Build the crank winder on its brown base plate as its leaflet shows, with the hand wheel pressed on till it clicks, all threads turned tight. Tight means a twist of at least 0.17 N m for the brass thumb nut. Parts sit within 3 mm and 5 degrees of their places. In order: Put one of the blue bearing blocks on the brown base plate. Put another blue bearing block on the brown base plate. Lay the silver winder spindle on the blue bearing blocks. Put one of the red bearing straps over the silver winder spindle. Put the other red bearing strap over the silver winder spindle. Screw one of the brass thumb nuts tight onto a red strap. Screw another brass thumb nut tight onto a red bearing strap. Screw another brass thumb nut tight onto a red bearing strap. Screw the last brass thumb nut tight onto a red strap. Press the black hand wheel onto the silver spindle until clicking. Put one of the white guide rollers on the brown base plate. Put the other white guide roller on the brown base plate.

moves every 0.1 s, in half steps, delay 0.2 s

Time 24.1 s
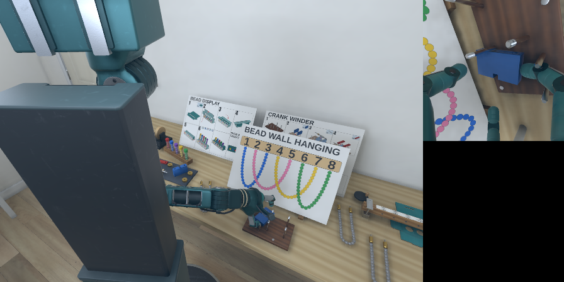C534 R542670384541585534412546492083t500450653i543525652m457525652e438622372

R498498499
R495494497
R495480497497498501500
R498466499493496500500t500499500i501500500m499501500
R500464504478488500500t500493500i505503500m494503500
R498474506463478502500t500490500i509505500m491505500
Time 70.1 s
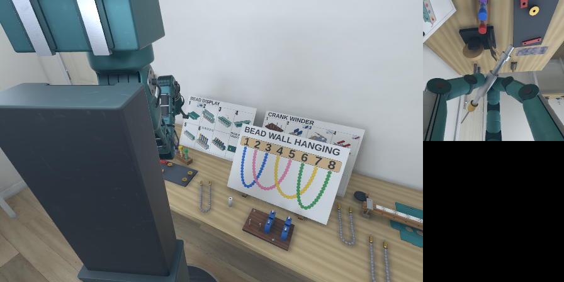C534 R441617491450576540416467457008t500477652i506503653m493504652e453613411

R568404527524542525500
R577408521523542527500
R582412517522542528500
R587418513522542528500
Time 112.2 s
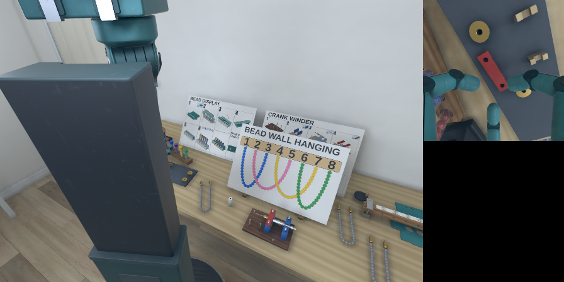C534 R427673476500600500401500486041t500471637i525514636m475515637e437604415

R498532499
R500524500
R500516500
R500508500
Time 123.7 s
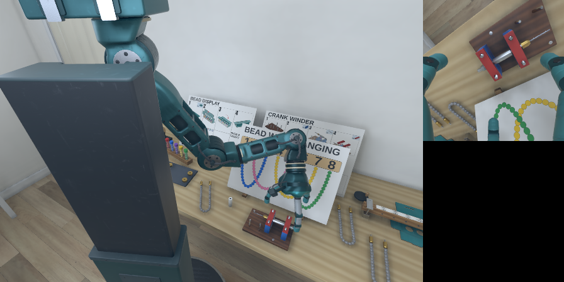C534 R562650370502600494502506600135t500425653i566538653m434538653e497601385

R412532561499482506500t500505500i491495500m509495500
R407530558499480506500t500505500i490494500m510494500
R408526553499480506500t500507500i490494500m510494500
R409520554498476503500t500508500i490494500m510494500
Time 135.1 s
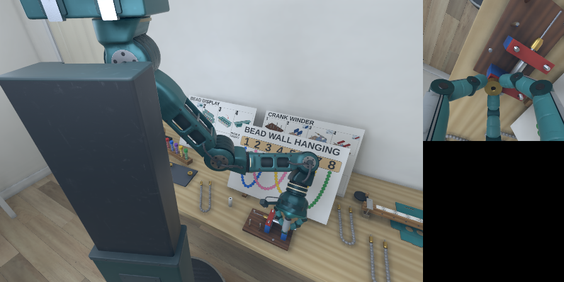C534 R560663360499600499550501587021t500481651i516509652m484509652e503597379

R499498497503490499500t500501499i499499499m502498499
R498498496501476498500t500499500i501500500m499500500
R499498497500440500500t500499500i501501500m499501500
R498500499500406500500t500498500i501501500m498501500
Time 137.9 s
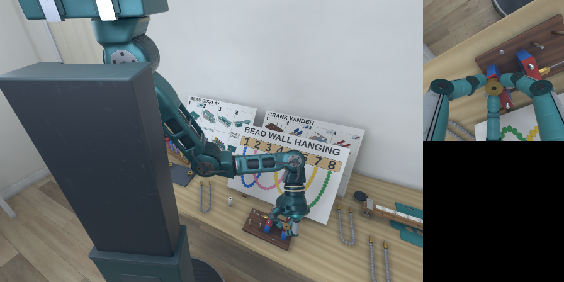C534 R560662359499600500486500599026t500479652i517510652m479512652e494603380

R498500499501388498500t500504500i497498500m504498500
R498500499501392498500
R500500500499428497500t500504500i496498500m504498500
R500500500501480498500t500499500i501500500m504498500
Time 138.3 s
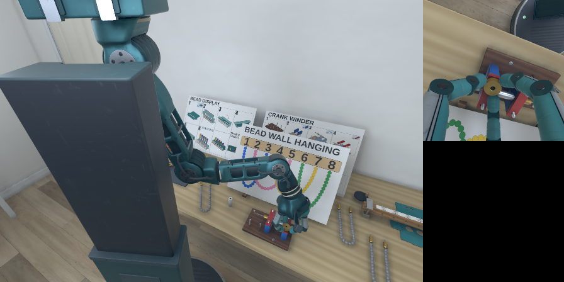C534 R560662359499600500423499564025t500480652i516509652m479512652e481608378

R499500502502538501500t500502499i497498499m503498499
R499502502502580501500t500506497i493496496m507496496
R500502500500604500500t500509496i490494495m509495495
R501500498499614502500t500510496i490494494m509495495
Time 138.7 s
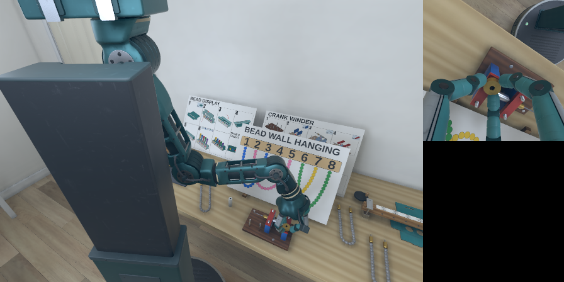C534 R560662359499600500416499555022t500480653i515509652m482510653e479609377

R501500498499616502500i491494495
R501500498497616501500
R501498498499616502500t500508497
R501498498499616502500t500507497
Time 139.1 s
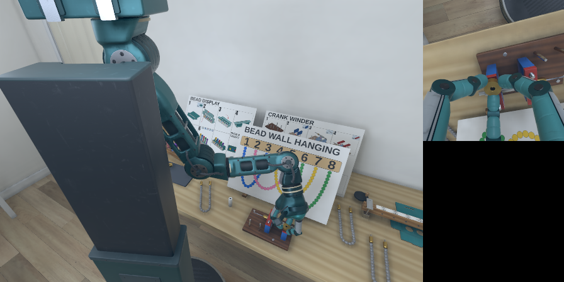C534 R560663360500600501482499598020t500482652i514508652m483510652e489605379

R502498497499582502500t500504498i496497498m504497498
R500498496499528502500t500500499i499500500m499500500
R500498496502468501500t500499500i501500500
R499500497502420501500t500498500i500500499m498501500
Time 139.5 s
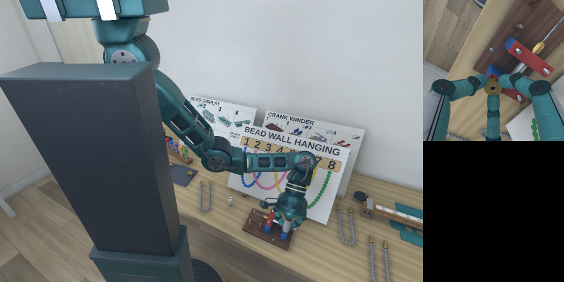C534 R560663360500600500544500590020t500482652i515508652m483510652e502598379

R498500499500392500500t500498500i501500499m498501500
R498500499500384500500t500497500m497501500
R498500499500384500500
R500500500498386499500t500499501i501501501m499501501
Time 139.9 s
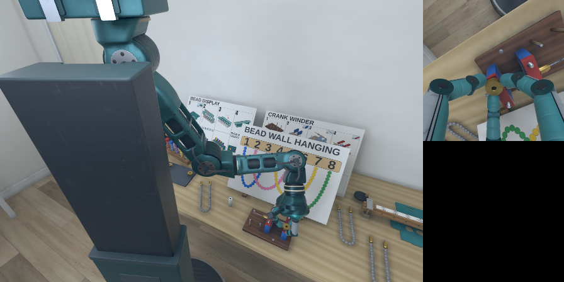C534 R560662359500600501500499600025t500480652i517510652m481511652e494603380

R500500500499388497500t500504501i497498501m503498501
R498500499501388498500
R498500499501418498500t500505500i496497500m504497500
R500500500501470498500t500501500i495497500m505497500
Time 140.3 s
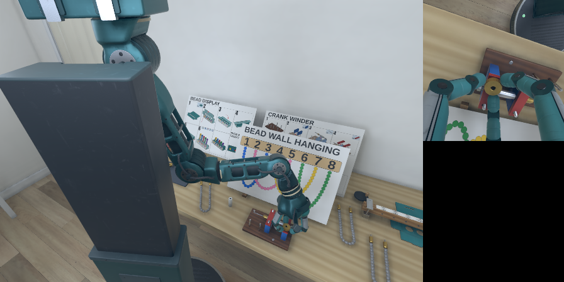C534 R560662359499600500420500560025t500480653i517510653m480511653e482608378

R500502500500526500500t500502499i498499499m502499499
R499502502500572500500t500506498i494497497m506496497
R499502502500602500500t500510496i491495495m510494495
R500500500500614500500t500511495i489493494m512493494
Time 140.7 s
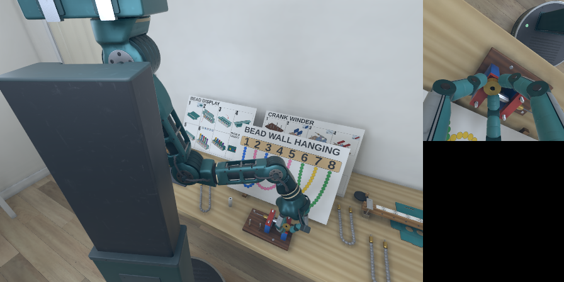C534 R560662359500600500414500551022t500481653i514508653m482511653e479609377

R502500501500616500500
R502500501499616502500m512493494
R503500499499616502500
R503500499499616502500
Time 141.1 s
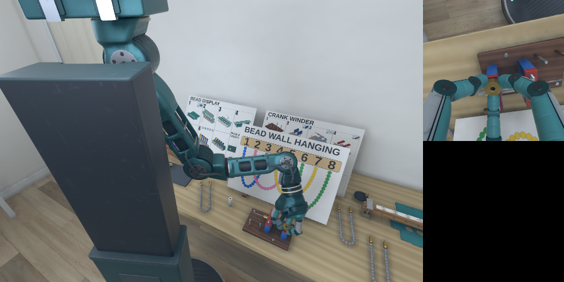C534 R560663359500600500468500595019t500482653i514508653m482510653e488606379

R502498497499596502500
R502498497499552502500
hold
R500498496502502501500
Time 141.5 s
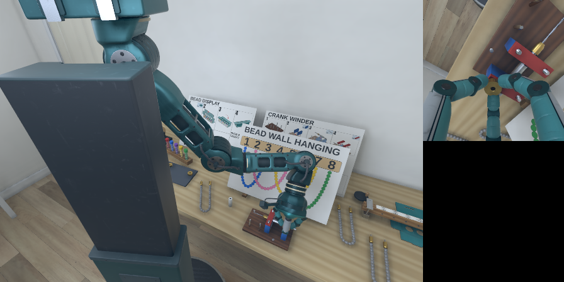C534 R560663360500600500548500588019t500483652i514508653m483510653e502598379

hold
hold
R502500497500492500500t500505498i493496497m507496497
R502500497500476500500t500501500i499500500m501500500
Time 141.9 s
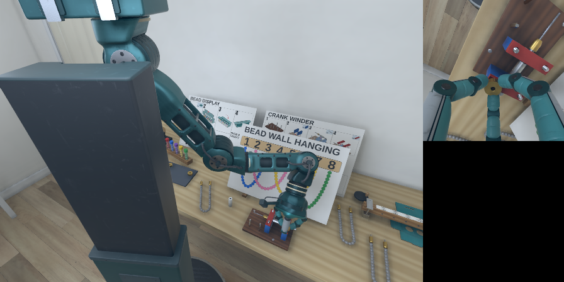C534 R560663360500600500550500587019t500483652i514508653m483510653e503597379

R501500498500440500500t500499500i501500500m499500500
R501500498500406500500t500498500i501501500m498501500
R501500498500388500500t500498499i501501499
R500500500500384500500t500498499i501501499m497502500
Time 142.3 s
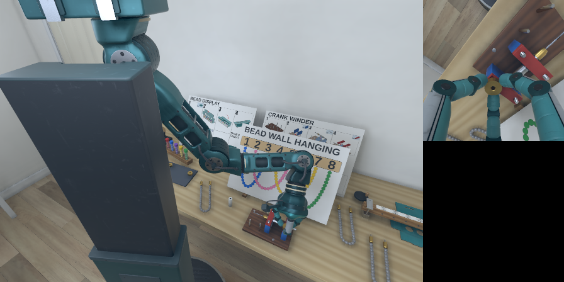C534 R560662360499600500523500597023t500481653i516509653m482511653e500599379

R497500501501384498500t500496500i505503499
R497500501501384498500t500503500i499500499m503498499
R498500499499386497500i499500500m505497500
R499500497499396497500t500505500i500500501
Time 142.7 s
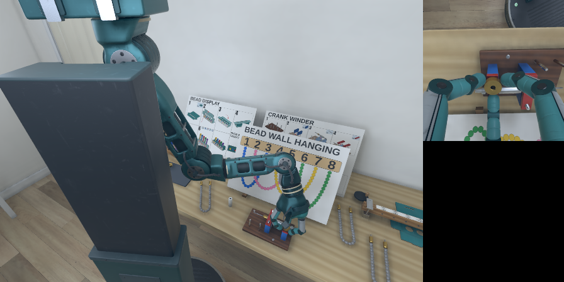C534 R560663360499600500443499582029t500478652i519511652m479512653e486606379

R501500498501440498500t500499500i501501500m504498500
R500500500500492500500t500503499i497498499m503498498
R497502501500546500500t500506497i492495496m508495495
R497502501500586500500m507496496
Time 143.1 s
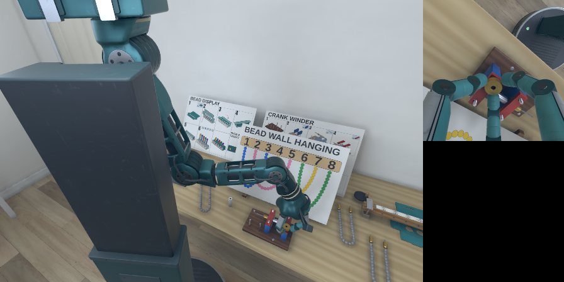C534 R560662359500600499408500538024t500481653i519511653m482510653e479609377

R498500499500608500500t500505498i496498498m505497498
R498500499500614500500t500506498m505497498
R500500500500616500500i495497498m507496497
R500500500500616500500t500507497i494496497m508495496
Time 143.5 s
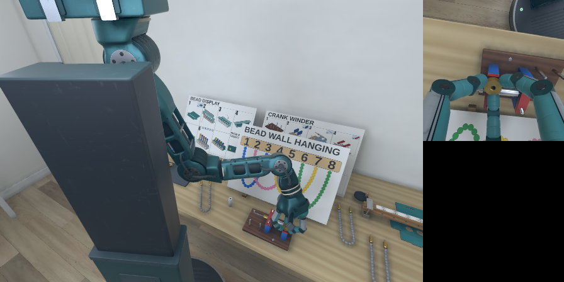C534 R560663360500600500438500579021t500481652i516509651m483510652e483607379

R500500500502616501500i492496496m510494495
R500500500501612503500i493496497m508495496
R498498499499570502500t500503499i497498499m503498499
R498498499499516502500t500499500i501500500m499500500
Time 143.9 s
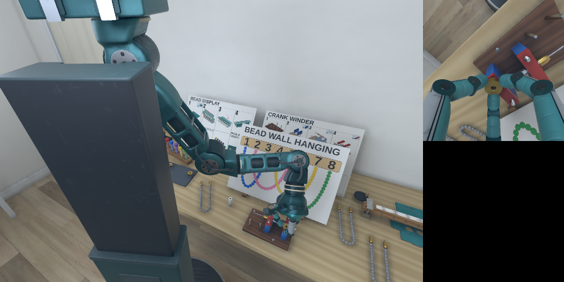C534 R560663360500600501527499596020t500482652i516509651m483510652e497601380

R500500500500456500500t500498500m499501500
R500500500500412500500t500498500i501501500m498501500
R497500501500390500500t500497500i502501500m498501500
R498500499500384500500t500497500i502501500m497501500
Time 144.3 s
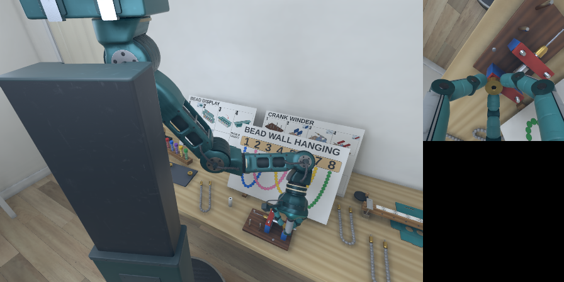C534 R560663360499600500527500596024t500480652i517510652m482510652e501599379

R500500500501384498500
R500500500501384498500t500501500i500500501m502499500
R500500500501386498500t500505500i497498501m504498500
R499498497499390497500
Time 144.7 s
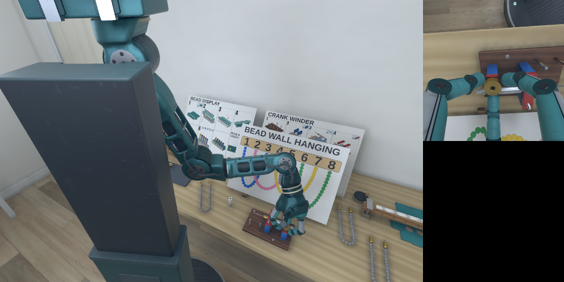C534 R560663360499600500456499590029t500477652i519511652m480512652e487606379

R501498498499428497500t500499500i495497500m504497500
R500500500501480498500t500499500i495497500m501500500
R499500502503538499500i495497500
R500502500500582500500t500505499i496497498m505497498
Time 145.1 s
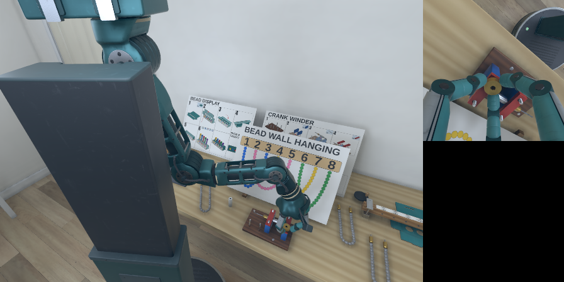C534 R560663360500600499407500537023t500479653i516509653m482510653e479609377

R502502501500604500500t500508497i492496495m509495496
R502500501500614500500t500511496i489494493m513493494
R503498499500618500500
R503498499499618502500t500509496
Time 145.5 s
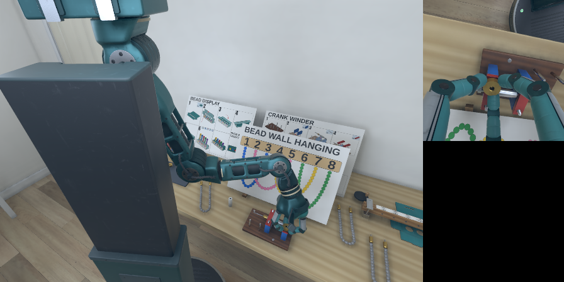C534 R560663360500600501443499582020t500481652i514508653m483510653e483608379

R503498499499616502500
R503498499499616502500t500508497i490495495
R502498497499582502500t500504499i495497498m506497498
R500498496499530502500t500500501i501500500m499500500
